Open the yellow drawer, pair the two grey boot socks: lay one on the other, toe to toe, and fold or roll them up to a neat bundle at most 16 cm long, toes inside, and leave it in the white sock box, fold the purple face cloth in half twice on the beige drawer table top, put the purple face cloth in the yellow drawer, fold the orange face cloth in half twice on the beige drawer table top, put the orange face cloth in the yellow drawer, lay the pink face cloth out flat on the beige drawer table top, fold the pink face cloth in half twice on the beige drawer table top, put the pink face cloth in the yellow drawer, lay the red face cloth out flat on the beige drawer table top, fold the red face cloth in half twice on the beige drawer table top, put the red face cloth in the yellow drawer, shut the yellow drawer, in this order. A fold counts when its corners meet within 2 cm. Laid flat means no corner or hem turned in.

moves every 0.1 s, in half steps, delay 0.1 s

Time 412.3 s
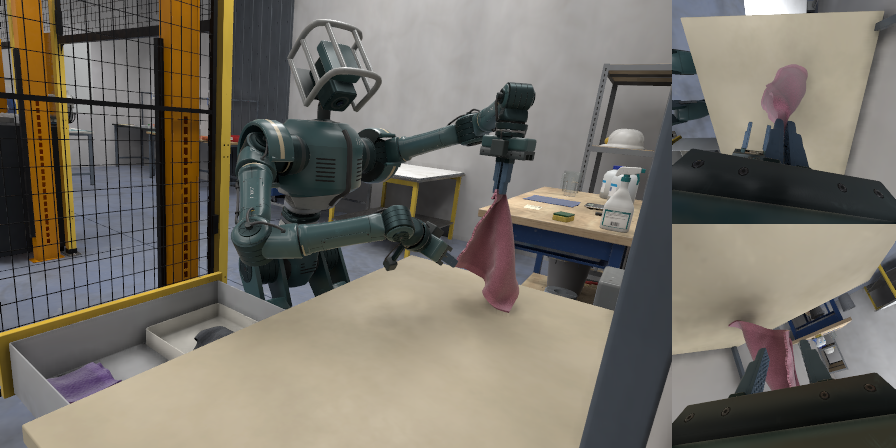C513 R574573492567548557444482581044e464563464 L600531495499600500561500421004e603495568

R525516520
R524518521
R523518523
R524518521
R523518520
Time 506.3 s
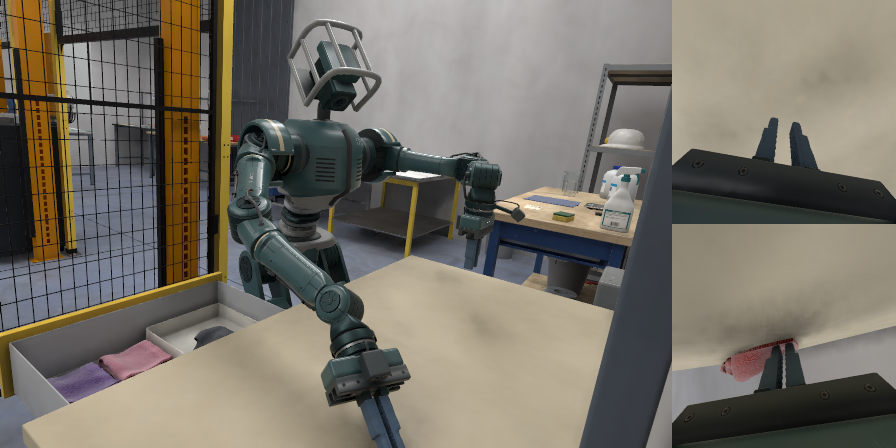C513 R525599362534555424591500541006e458550458 L588577490500600500439500421018e605525563

R493508547
R493508547
R493508547
R494508546
R493508547
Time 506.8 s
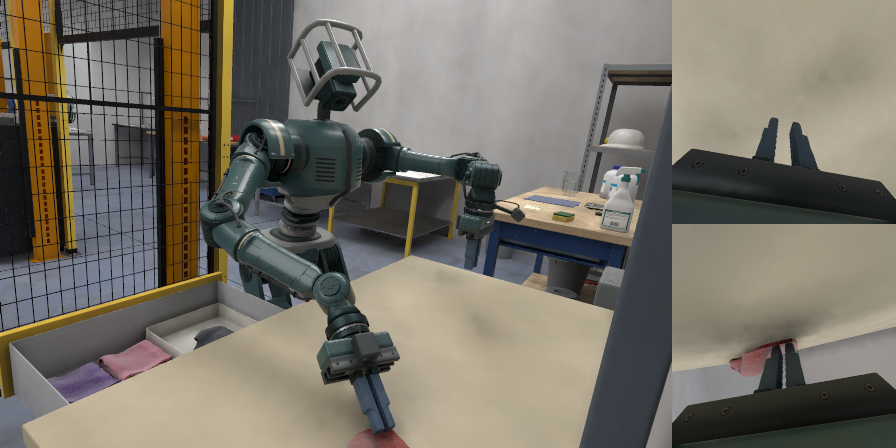C513 R524599373534555424591500541006e448552459 L588577490500600500439500421018e605525563

R492508546
R492508546
R494508546
R494508546
R497504546
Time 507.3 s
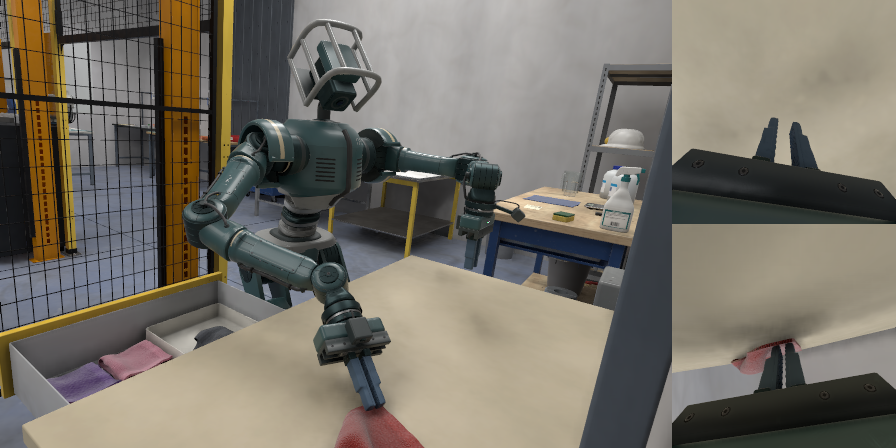C513 R522599386534555424591500541006e437554461 L588577490500600500439500421018e605525563

R551448545507504468500
R599400542505502451500
R513484522497498500500
R420590509497496540500
R419588501499500531500
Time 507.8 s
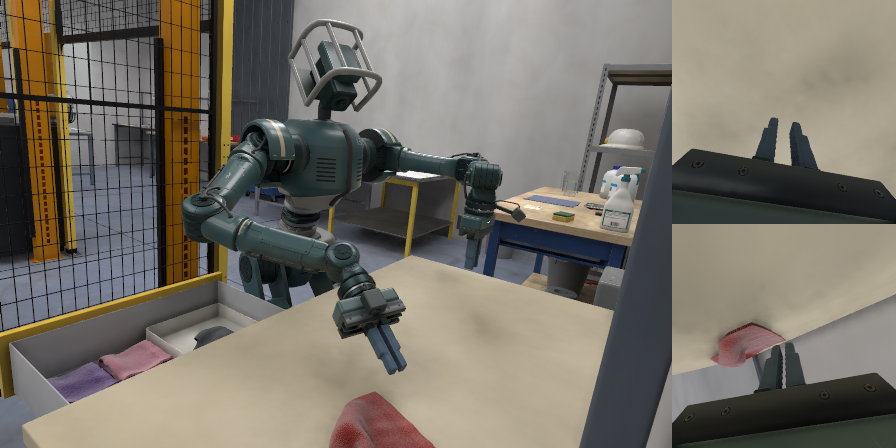C513 R527594394538554425591493541006e438551459 L589577490500600500439500421018e605525563

R476528503499500510500
hold
hold
hold
R496496502503500503527
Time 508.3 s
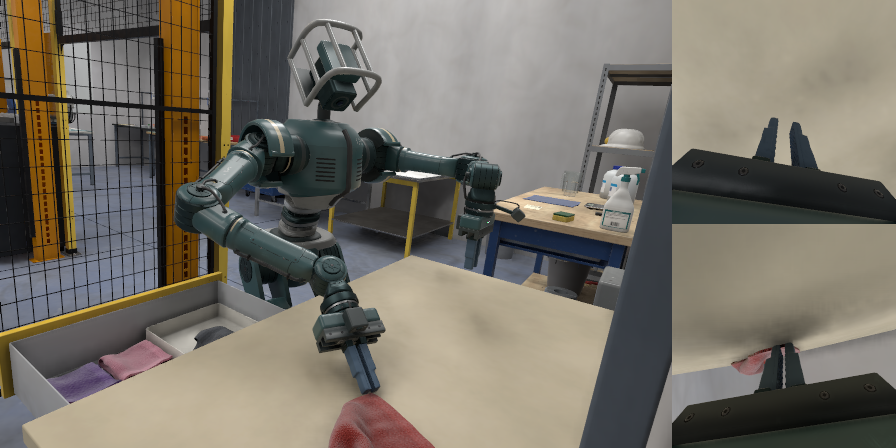C513 R522599394535556424591500542006e435545458 L588577490500600500439500421018e605525563

R493488502509500505500
R493474499512496511500
R498468499514492515500
R501474498513484522500
R501482496512480526500
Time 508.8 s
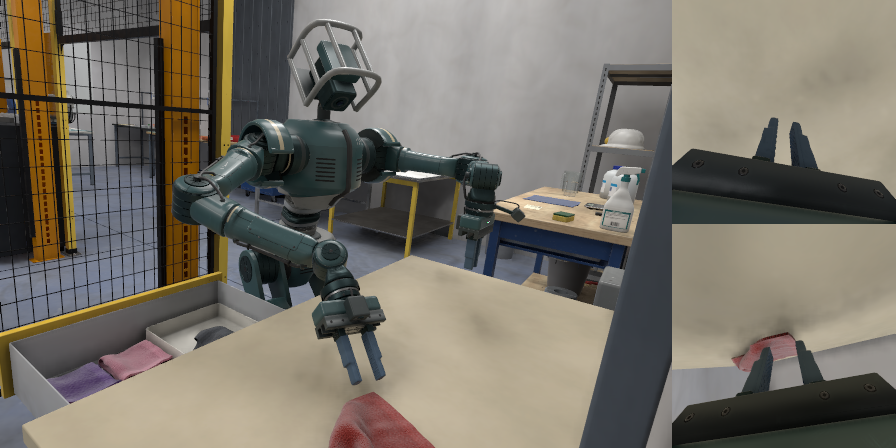C513 R520594394532565431589504546033e434541457 L588577490500600500439500421018e605525563

R501484496512478526500
R501484496512476526500
R500484494510476528500
R500486494510476528500
R501492496507472525500
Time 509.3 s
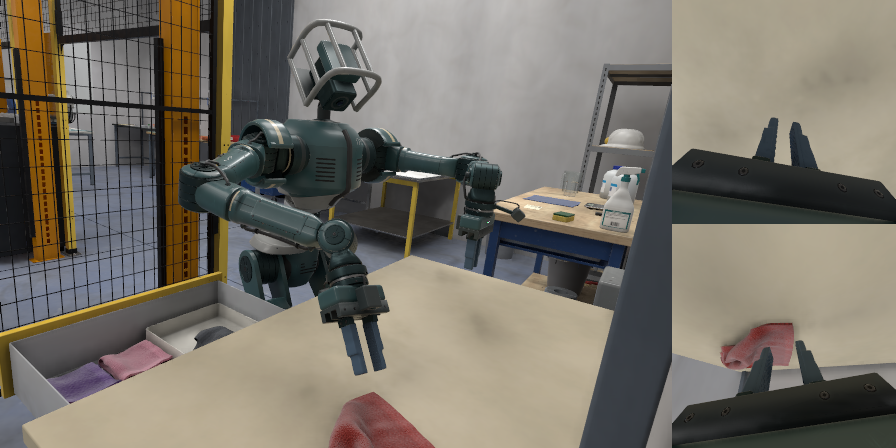C513 R520590393527579445574519564033e438534455 L588577490500600500439500421018e605525563

R503496497506470521500
R501498496504468520500
R502496494504468520500
R502498494506468521500
R501498493504468520500
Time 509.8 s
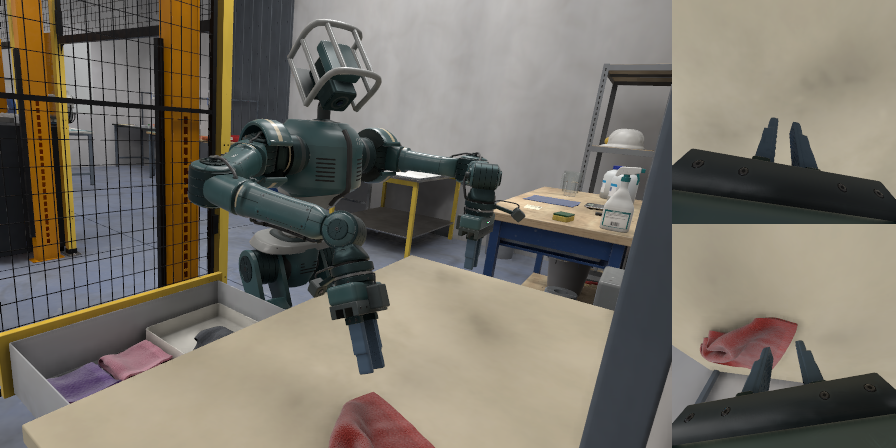C513 R521589391524588458545528585033e444531453 L588577490500600500439500421018e605525563

R501498496505468518500
R500498494505470518500
R502498494504468520500
R501498493504468520500
R501498496504468517500
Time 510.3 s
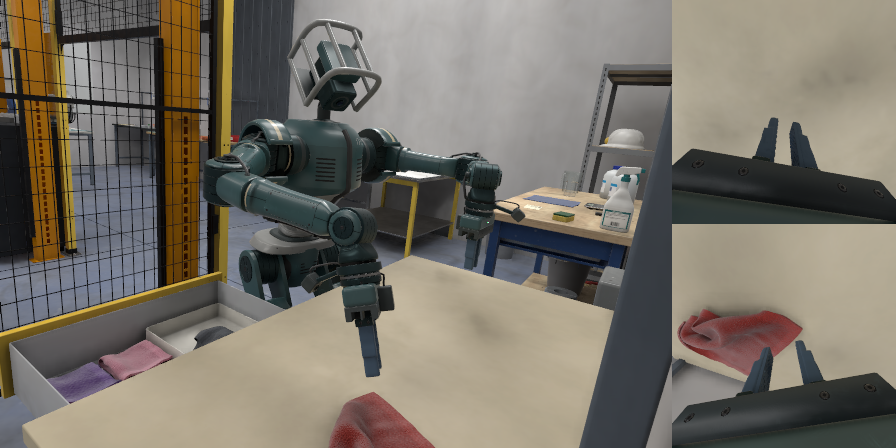C513 R521588390520593468516529594033e450530453 L588577490500600500439500421018e605525563

R501502496504466514500
R501504496504466514500
R502504494502464513500
R502504494502464513500
R500504494502466513500
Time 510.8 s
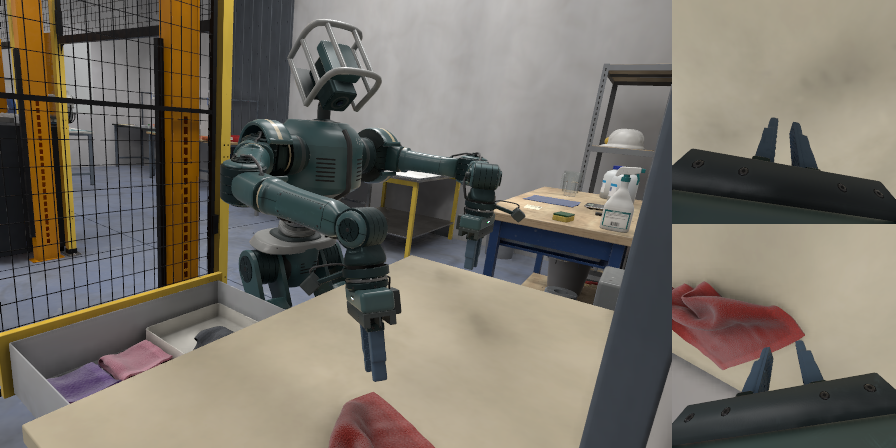C513 R522589388516596478478525594033e460530453 L588577490500600500439500421018e605525563

R501504496502466513500
R502504494502464513500
R502506494504464511500
R502504494504466511500
R501504496502472510500
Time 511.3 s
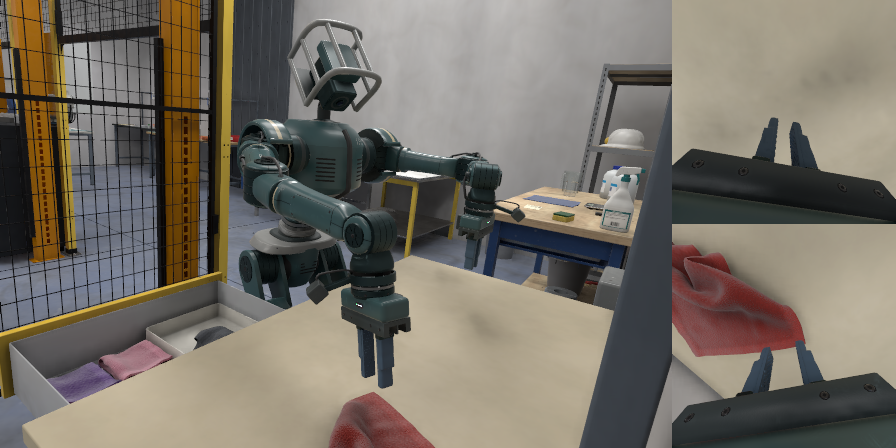C513 R522590387512598485450519584033e469530455 L588577490500600500439500421018e605525563

R501502498499480507500
R498502499499490504500
hold
hold
R503504500
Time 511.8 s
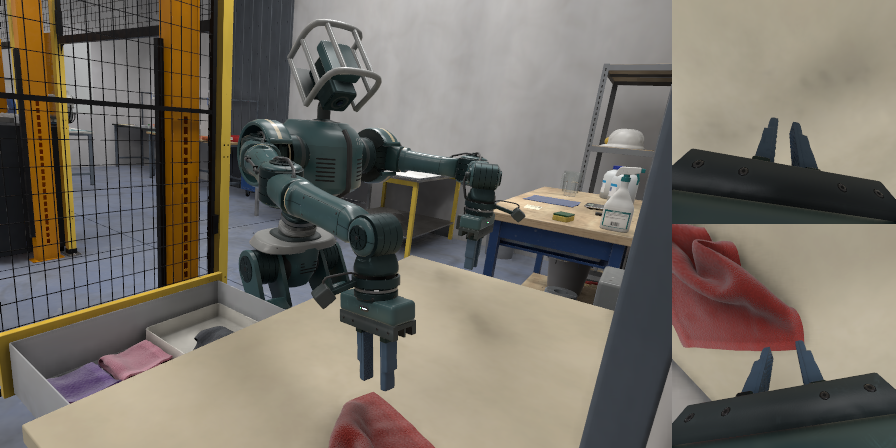C513 R522591387509599487439516577033e476530456 L588577490500600500439500421018e605525563

R503510500498502499500
R504516501495506496500
R503520500495508496500
R503524500497506497500
R503524500
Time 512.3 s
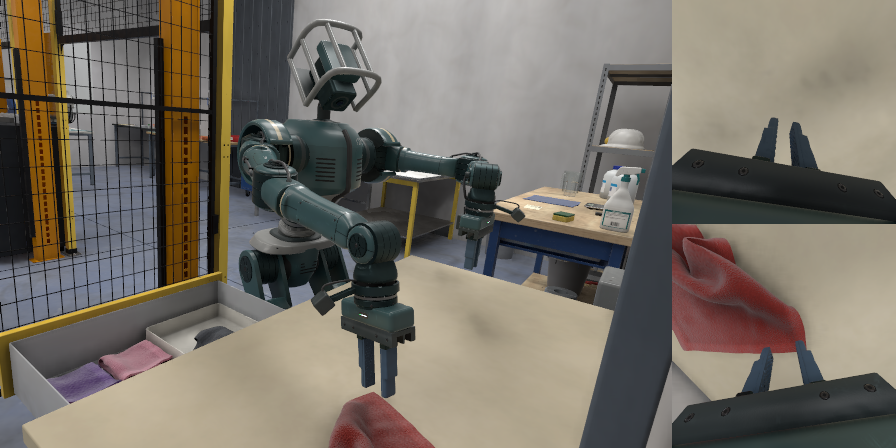C513 R523595387511598484443520580033e473532456 L588577490500600500439500421018e605525563

R504518498498500499500
R501514498498500499500
hold
hold
hold
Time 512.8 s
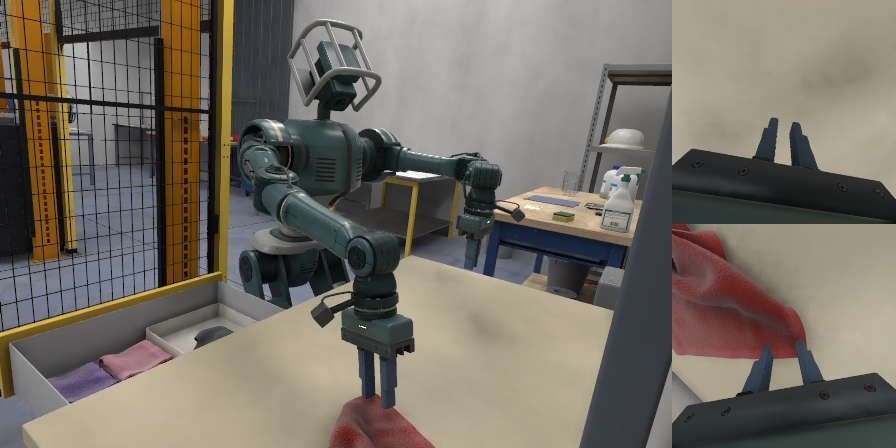C513 R523598386511598483443521580033e474534456 L588577490500600500439500421018e605525563

hold
R500502500
R501504498
R501506498
R501506498
R500506500
R503508500
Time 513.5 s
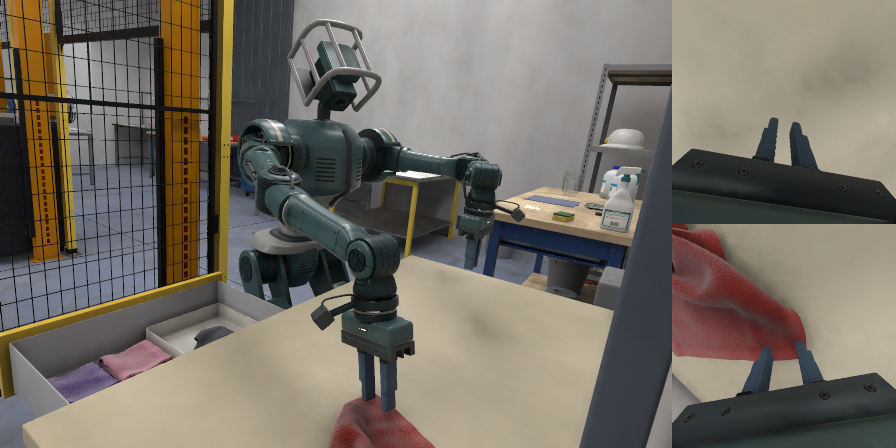C513 R523599386511598483443521579033e475534457 L588577490500600500439500421018e605525563

hold
R500506500
R500506500
hold
hold
R499506502
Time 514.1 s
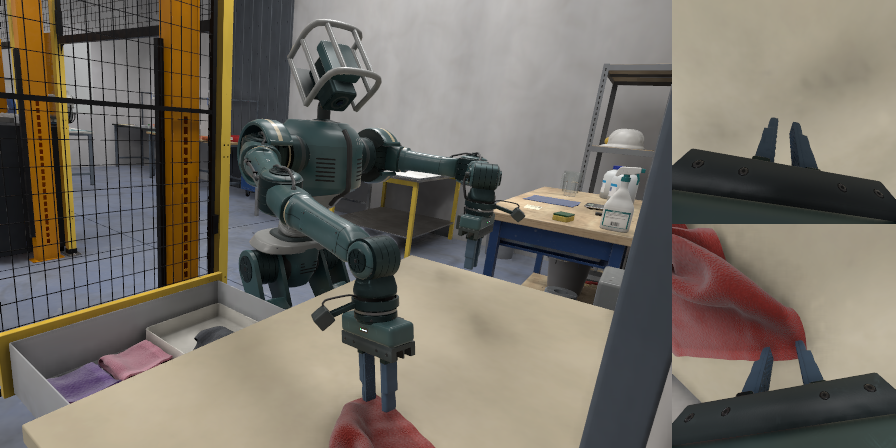C513 R524599386511598483443521580032e476534457 L588577490500600500439500421018e605525563

R498506506
R496508510
R494508516
R494508519
R491510519
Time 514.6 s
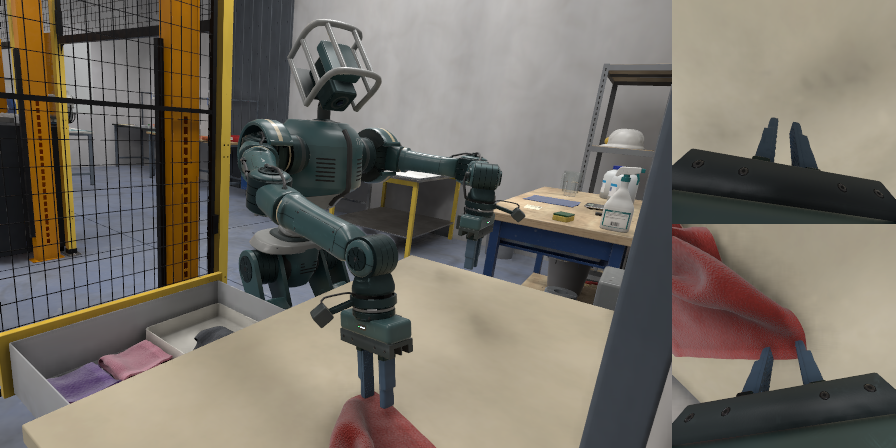C513 R523599389511598482443521579032e468534455 L588577490500600500439500421018e605525563

R491510519502500501500
R491512522
R491512522503502503500
R491512522506502502500
R491514522509500505500
